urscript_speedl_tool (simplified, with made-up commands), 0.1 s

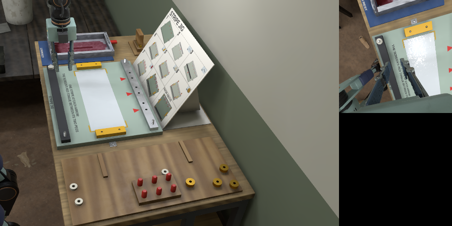R -301 844 1261, -2 100 5, 95 0 33, 35. Base. Camera 943, 7 63 77, 99 -12 0

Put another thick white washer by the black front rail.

speedl(in_tool([-0.245, 0.106, -0.012, 0.02, 0.14, 0.01]), a=5)
rq_move(190)
set_base([0.000, 0.000, 0.00])
